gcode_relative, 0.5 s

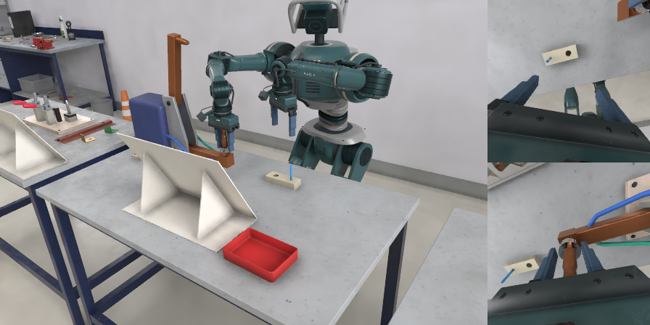R 523 8 129, 1 0 -100, 17 -98 0, 46. L 374 155 199, -1 -1 -100, -23 -97 1, 110. Base. Camera 1266 1132 710, -53 -73 -44, -79 61 -6

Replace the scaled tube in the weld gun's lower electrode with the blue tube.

T1 G91 G1 X0.7 Y0.5 Z-0.5 A-0.4 B0.1 C-58.7 S45.7
